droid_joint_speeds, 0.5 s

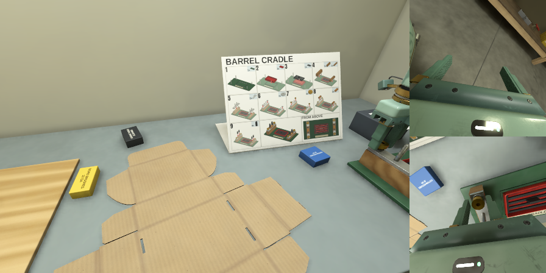R joints 132 76 -108 73 -129 123 -41, 497 -583 938, 0 0 -100, -8 -100 0, 36. L joints -1 25 -47 35 78 -77 45, -113 357 383, -86 -8 -51, -27 91 31, 110. Torso joints 186. Base. Head -14 34. Camera 223 -22 1236, 80 -20 -56, -25 -97 0

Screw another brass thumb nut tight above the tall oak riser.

[0.09, 0.00, -0.11, 0.01, 0.06, -0.04, -2.05, 0.67, 0.00, 0.00, 0.00, 0.00, 0.00, 0.00, 0.00, 0.00, 0.000, 0.000, 0.000, 0.000, 0.00, 0.00]
